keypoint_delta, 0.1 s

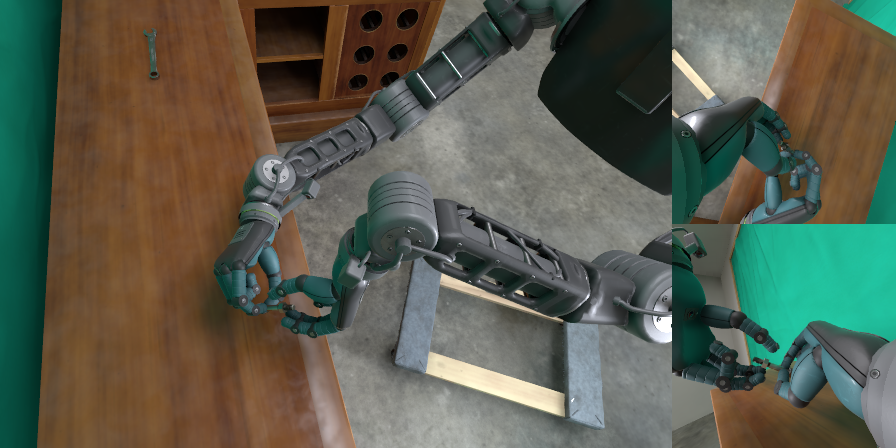R -29 573 184, 33 42 -85, -62 -58 -53, 0, tips 18 35 106, 20 50 107, 6 45 63, -10 43 56. L 0 546 191, -82 56 10, -48 -77 43, 30, tips 15 -24 124, 24 -69 125, 7 -70 125, -10 -40 65. Base. Camera 1629, 11 85 51, 99 -13 0

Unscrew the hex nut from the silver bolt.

R500500500t504519490i505480481m500500500r500500500 L500502501511510523492491477t500500500i500500500m500500500r500500501 B500500500
